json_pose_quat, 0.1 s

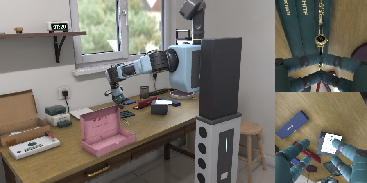R 423 -181 241, 17 14 -97, -86 50 -8, 39, tips 19 -28 131, 19 27 131, -19 28 131, -19 -28 131. L 593 202 71, 0 -24 -97, 100 1 0, 0, tips 19 6 108, 19 -7 108, -19 -7 108, -19 7 109. Base. Camera -914 927 584, 84 -48 -25, -51 -86 -3
{"right": {"position": [0.423, -0.181, 0.241], "rotation": [0.111, -0.502, 0.858, 0.019], "gripper": 0.039, "thumb": [0.019, -0.028, 0.131], "index": [0.019, 0.027, 0.131], "middle": [-0.019, 0.028, 0.131], "ring": [-0.019, -0.028, 0.131]}, "left": {"position": [0.593, 0.202, 0.071], "rotation": [0.086, 0.699, 0.704, -0.086], "gripper": 0.000, "thumb": [0.019, 0.006, 0.108], "index": [0.019, -0.007, 0.108], "middle": [-0.019, -0.007, 0.108], "ring": [-0.019, 0.007, 0.109]}, "base": [0.000, 0.000, 0.000]}

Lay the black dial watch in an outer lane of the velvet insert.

{"right": {"gripper": 0.040, "index": [0.019, 0.028, 0.131]}, "left": {"position": [0.593, 0.189, 0.056], "thumb": [0.019, 0.003, 0.107], "index": [0.019, -0.003, 0.105], "middle": [-0.019, -0.002, 0.105], "ring": [-0.019, 0.002, 0.105]}}
